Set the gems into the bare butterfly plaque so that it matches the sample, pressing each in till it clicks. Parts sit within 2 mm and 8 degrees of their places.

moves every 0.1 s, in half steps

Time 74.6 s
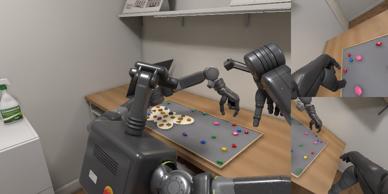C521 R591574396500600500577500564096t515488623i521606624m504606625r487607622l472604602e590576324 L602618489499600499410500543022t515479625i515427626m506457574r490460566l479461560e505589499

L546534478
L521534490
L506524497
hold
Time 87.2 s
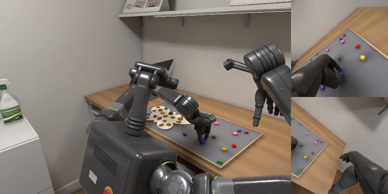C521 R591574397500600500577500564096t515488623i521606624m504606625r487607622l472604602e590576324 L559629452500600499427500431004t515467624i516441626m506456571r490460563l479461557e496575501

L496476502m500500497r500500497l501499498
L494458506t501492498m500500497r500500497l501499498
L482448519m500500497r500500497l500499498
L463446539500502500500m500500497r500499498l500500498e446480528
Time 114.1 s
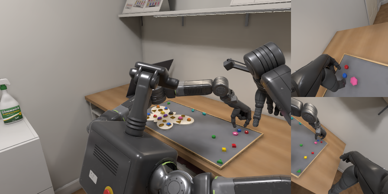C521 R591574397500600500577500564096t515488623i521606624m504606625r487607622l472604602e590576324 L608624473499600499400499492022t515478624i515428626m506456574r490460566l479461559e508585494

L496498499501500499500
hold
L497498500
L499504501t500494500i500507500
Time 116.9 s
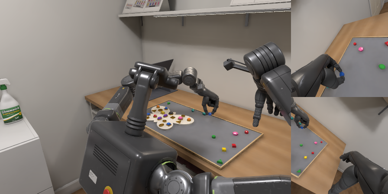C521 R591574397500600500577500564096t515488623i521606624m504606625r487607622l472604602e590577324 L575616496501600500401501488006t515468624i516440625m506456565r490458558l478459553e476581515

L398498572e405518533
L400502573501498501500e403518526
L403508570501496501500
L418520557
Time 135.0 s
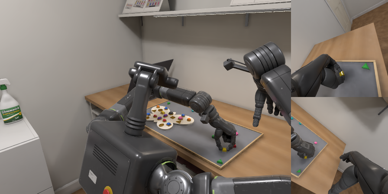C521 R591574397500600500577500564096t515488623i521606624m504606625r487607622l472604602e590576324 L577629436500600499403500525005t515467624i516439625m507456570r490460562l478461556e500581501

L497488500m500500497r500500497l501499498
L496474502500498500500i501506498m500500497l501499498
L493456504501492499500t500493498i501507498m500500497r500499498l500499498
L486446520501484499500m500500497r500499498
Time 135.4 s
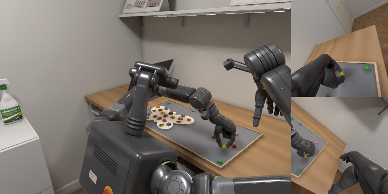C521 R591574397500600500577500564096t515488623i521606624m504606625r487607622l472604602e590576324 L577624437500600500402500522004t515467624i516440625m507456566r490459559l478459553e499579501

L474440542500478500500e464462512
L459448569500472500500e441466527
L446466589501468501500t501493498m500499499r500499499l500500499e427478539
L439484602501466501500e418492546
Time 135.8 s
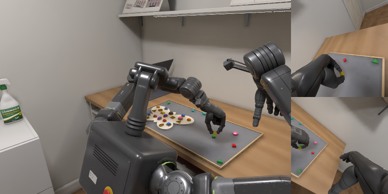C521 R590574397500600500577500564096t515488623i521606624m504606625r487607622l472604602e590576324 L570616448500600500400500505004t515467624i516440625m507456565r490458558l478459553e488573505

L436492605499464501500e416502544
L436496605500464500500e415506540
L435498606500464500500e413510536
L436500608501466501500e412512532
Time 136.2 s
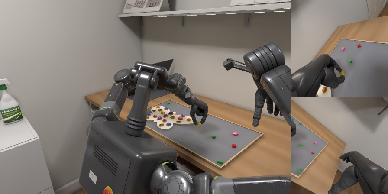C521 R590574397500600500577500564096t515488623i521606624m504606625r487607622l472604602e590576324 L558615469501600500402500481004t515467624i516440625m507455564r490458557l478459552e470574514

L436498608501466501500
L436500608501466501500
L436498608500464500500
L438500606500464500500e422522512
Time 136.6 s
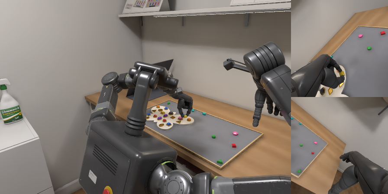C521 R590574397500600500577500564096t515488623i521606624m504606625r487607622l472604602e590576324 L545615491500600500409500458004t515467624i516440625m507455564r490458557l478459552e453578518

L437504603501466501500e424520508
L443512595501468501500
L452524576501472501500
L469534550501480501500
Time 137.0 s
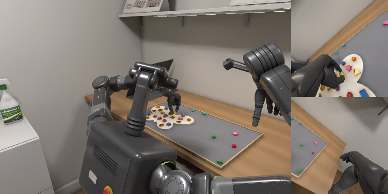C521 R590574397500600500577500564096t515488623i521606624m504606625r487607622l472604602e590577324 L533619511500600500422500438004t515467624i516440625m507455564r490458557l478459552e440583519

L484534526500488500500
L495524509500494500500
hold
L499500499
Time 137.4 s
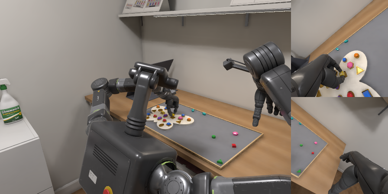C521 R590574397500600500577500564096t515488623i521606624m504606625r487607622l472604602e590577324 L532623513500600500424500435004t515467624i516440625m507455564r490458557l478459552e437585520

hold
hold
L499506499500498500500
L500512500
L500514500
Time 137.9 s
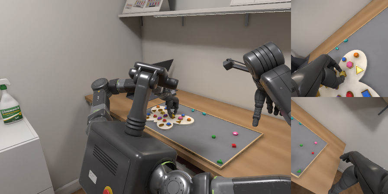C521 R590574397500600500577500564096t515488623i521606624m504606625r487607622l472604602e590577324 L532625513500600499425500434004t515467624i516440625m507455564r490458557l478459552e438586520

L499512499
L499508499
L496506499
hold
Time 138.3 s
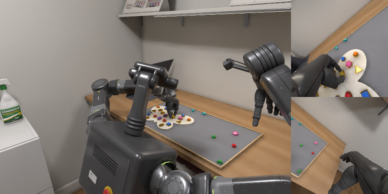C521 R590574397500600500577500564096t515488623i521606624m504606625r487607622l472604602e590576324 L532627513500600500425500434004t515466624i516440625m507455564r490458557l478459552e438587520

L497504500
L499504499
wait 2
L497500500t501497499i500503499
Lt500501500i500501500
L497496500i500499500
L497494497t500501500i500498500
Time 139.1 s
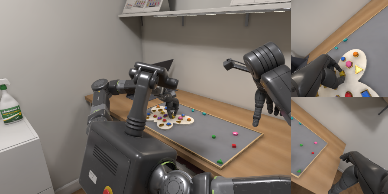C521 R590574397500600500577500564096t515488623i521606624m504606625r487607622l472604602e590577324 L532627513500600500425500434006t515468624i516439625m507455564r490458557l478459552e438587520

L497486497t500502500i500498500
L496480496t500503500i500497500
L487476490t500505500i500495500m500500502r500501502l500500502e497486494
L480480481m500501507r500501504l500500503
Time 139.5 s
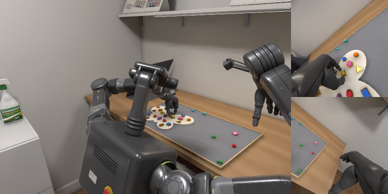C521 R590574397500600500577500564096t515488623i521606624m504606625r487607622l472604602e590576324 L531623512500600500425500434013t515472624i516434625m507455565r490459559l478459553e437586520

L478490479i499498500l500500503
L483500483m499499504l501502505
L490508493m499500502r500500502l501502503
L494510497m500500502l501501503
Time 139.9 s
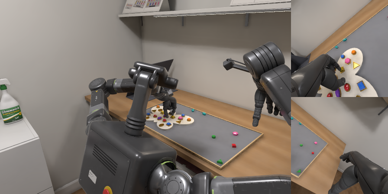C521 R590574397500600500577500564096t515488623i521606624m504606625r487607622l472604602e590576324 L528624509500600500425500434014t515473624i515433625m506456571r490459562l479461558e435585520

L499508499m500500502r500500502
Lm500500502r500500502
Lr500500502l500500501
hold
Lm500500501r500501501
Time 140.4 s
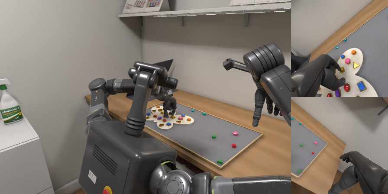C521 R590574397500600500577500564096t515488623i521606624m504606625r487607622l472604602e590576324 L528624509501600500425501434014t515473624i515433625m506456573r490459565l479461560e435586520

L497500497500500503500t500506500i500493500r500501501
L497488497t500508500i501490500
L506474494500498500500t500506500i501489500
L520460488500496500500i500495500
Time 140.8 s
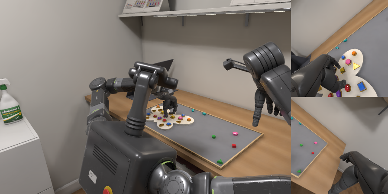C521 R590574397500600500577500564096t515488623i521606624m504606625r487607622l472604602e590576324 L529621509500600500425500433026t515480624i516423625m506456574r490460566l479461560e436585519

L540460475500494500500i499501500
L565468457500492500500e586454491
L586480447500490500500i500502500e609452485
L599490440500490500500e622456476
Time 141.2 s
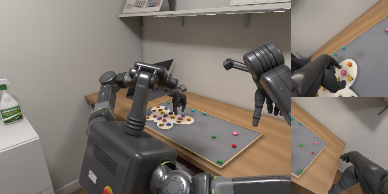C521 R590574397500600500577500564096t515488623i521606624m504606625r487607622l472604602e590576324 L543616501500600500429500429026t515481624i515425625m506456574r490460566l479461560e450577518

L603494435500490500500i500501500e628464467
L604498434501488499500e630470456
L605498437501488499500e625476447
L605498437501488499500
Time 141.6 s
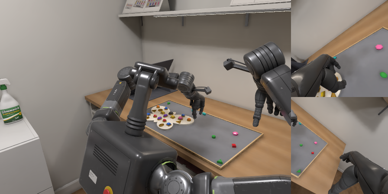C521 R591574397500600500577500564096t515488623i521606624m504606625r487607622l472604602e590576324 L564615488499600500435500424025t515481624i515425625m506456574r490460566l479461560e475570510

L603498435501490499500
L603500435500490497500
L605500437500488497500e608502415
L605504437499488499500e601508408
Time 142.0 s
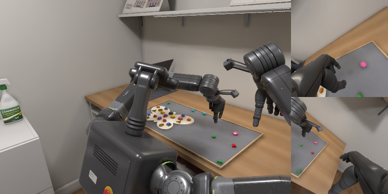C521 R591574397500600500577500564096t515488623i521606624m504606625r487607622l472604602e590576324 L582616477499600500440500420025t515481624i515425625m506456574r490460566l479461560e498569496

L593510443501490499500
L579522451500492497500e579538429
L553532468500494497500e557550455
L529540484499496499500e541558481
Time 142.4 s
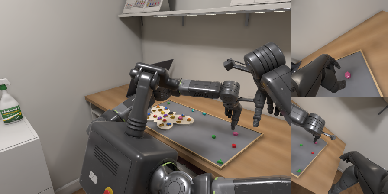C521 R591574396500600500577500564096t515488623i521606624m504606625r487607622l472604602e590577324 L600621467499600500446499416025t515481624i515425625m506456574r490460566l479461560e513575482

L511528494e521542495
L500514497501498499500e510524498
hold
hold
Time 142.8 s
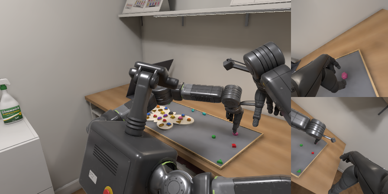C521 R590574397500600500577500564096t515488623i521606624m504606625r487607622l472604602e590576324 L601624466500600500447500415025t515481624i515425625m506456574r490460566l479461560e516580481

hold
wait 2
L496498502
L494498503
hold
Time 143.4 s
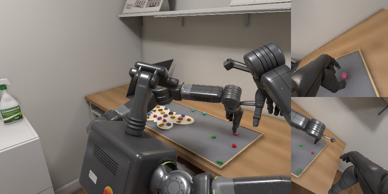C521 R591574397500600500577500564096t515488623i521606624m504606625r487607622l472604602e590576324 L600624467500600500447500416025t515481624i515425625m506456574r490460566l479461560e516580482

hold
hold
L499510499t500498500i500502500
L499522499499502499500t500492500i500508500
L497526497t500489500i500511500
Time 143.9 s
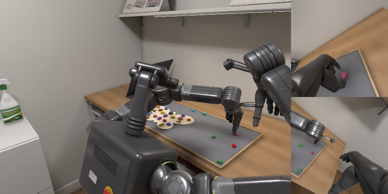C521 R590574396500600500577500564096t515488623i521606624m504606625r487607622l472604602e590576324 L601626466500600500446500416021t515478624i515428625m506456574r490460566l479461560e516582482

L496518502t500498500i500503500
L497512500t500496499i500504499m500500498r500500499l500500499
L497506500t500499500i500502500m500500501r499500500l500501500
Lt500497500i500504500m500500501r500500501
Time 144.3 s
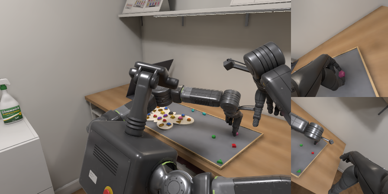C521 R590574397500600500577500564096t515488623i521606624m504606625r487607622l472604602e590576324 L601629467501600500446500416012t515472624i515434625m506456573r490460565l479461559e516583483

Lt500498501
Lt500499500i500502499
Lt500496499i501506499m500500497r500499498l501499498
Lr500500497
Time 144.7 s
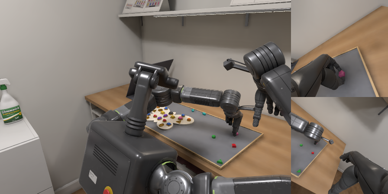C521 R590574397500600500577500564096t515488623i521606624m504606625r487607622l472604602e590576324 L601629467501600500446500416010t515470624i515436625m507456573r490460565l479461559e516583483

L497498500t500495499i501506499m500500497r500500497l501500497
L496490499i501506498m500500497r500500497l500500497
L494476500499498501500t501493498i501507498m500500497r500500497
L493460502500496500500m500500497r500500497l500500498
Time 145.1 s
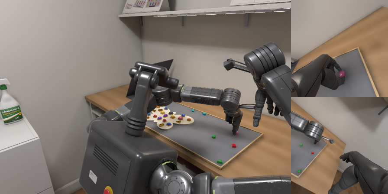C521 R591574397500600500577500564096t515488623i521606624m504606625r487607622l472604602e590576324 L600627467500600499447500415009t515470624i516437625m507456569r491460561l479461555e516583483

L482448513500490500500m500500497r500500497l500499498
L465440528500486500500m500500497
L445446549500482500500e463466533
L424462568500480500500m500500498r499499499l500499499e448472555
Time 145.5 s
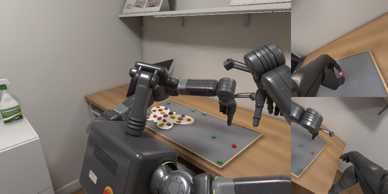C521 R591574396500600500577500564096t515488623i521606624m504606625r487607622l472604602e590576324 L593617473500600500455500411009t515470624i516437625m507456566r491460559l479460553e512577486

L411480579500478500500e437486569
L404492583500478500500e430496574
L406498582499478501500r500499499l500500499e427498568
L406496582499478501500e426494560
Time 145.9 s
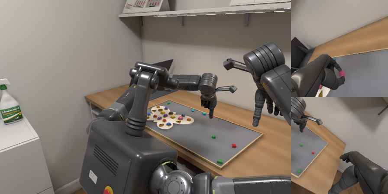C521 R591574397500600500577500564096t515488623i521606624m504606625r487607622l472604602e590576324 L575615489501600499469500405009t515470624i516437625m507456565r490459558l478459552e498575500

L404498580500478503500e421484549
L404498580501478501500e416484544
L407500580500478500500e415494543
L409498581500478500500e412488535
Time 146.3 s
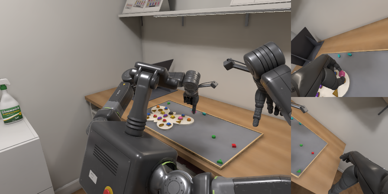C521 R591574397500600500577500564096t515488623i521606624m504606625r487607622l472604602e590576324 L557615504501600500483500401009t515470624i516437625m507456565r490458558l478459552e481572509

L404498583499478501500e409488529
L404498583500478503500e414498526
L406498582500478503500e417512526
L407498580501478501500e420518523
